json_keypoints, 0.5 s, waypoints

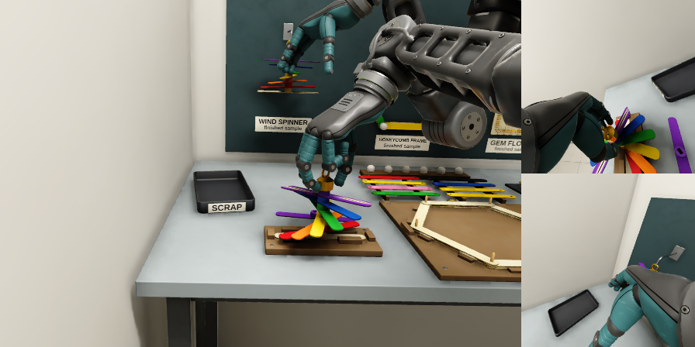R 465 -158 268, 29 26 -92, 67 -74 0, 96, tips 15 -12 123, 21 106 124, 4 106 125, -13 107 122. L 451 74 110, 0 0 -100, -90 -43 0, 33, tips 15 -23 124, 24 -72 125, 6 -71 125, -10 -41 60. Camera 571 639 300, -3 -95 -31, -100 2 3
{"right": {"points": [430.9, -189.2, 378.1, 426.5, -114.8, 267.6, 504.5, -200.6, 267.6], "thumb": [14.9, -12.0, 123.1], "index": [21.1, 105.6, 124.2], "middle": [3.9, 106.3, 125.3], "ring": [-12.6, 106.7, 121.6]}, "left": {"points": [450.6, 74.3, 229.8, 427.0, 62.5, 109.8, 475.2, 85.4, 109.9], "thumb": [14.6, -23.1, 123.7], "index": [23.6, -71.9, 124.7], "middle": [5.9, -71.0, 124.8], "ring": [-10.1, -41.5, 59.6]}}

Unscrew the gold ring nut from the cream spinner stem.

{"right": {"points": [430.9, -189.1, 378.3, 426.5, -114.7, 267.8, 504.5, -200.5, 267.8]}, "left": {"points": [452.2, 73.7, 230.3, 424.3, 72.3, 110.4, 479.2, 74.8, 110.2], "thumb": [14.7, -22.1, 124.7], "index": [23.6, -72.0, 125.7], "middle": [5.9, -71.6, 124.8], "ring": [-10.2, -40.0, 65.0]}}
